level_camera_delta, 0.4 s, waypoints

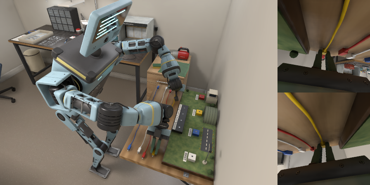R 65 775 497, -26 70 -66, 93 1 -36, 12. L 266 774 1001, 25 70 67, -94 0 35, 12. Base. Camera 792, -1 62 78, 100 2 0

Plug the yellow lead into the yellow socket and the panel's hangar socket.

R514423513535514472488 L512422470455487502488 B500500500
